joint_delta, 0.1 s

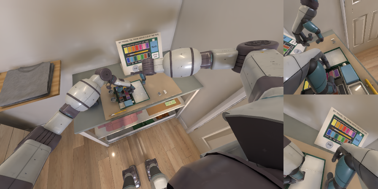R joints 78 52 -97 114 31 -69 87, 633 -201 111, 0 -1 -100, 98 -18 0, 26, tips 24 26 133, 25 90 135, 9 55 92. L joints 47 24 -54 89 73 -72 -32, 575 -51 41, -20 0 -98, -16 99 3, 17, tips 24 -32 133, 26 -85 136, 8 -54 93. Torso joints 565. Camera 100 -22 733, 53 -17 -83, -31 -95 0

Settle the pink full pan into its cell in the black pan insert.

R500500500501500500500501t501500500i500500500m500500500 L502492498478513498467499t500500500i500500500m500500500
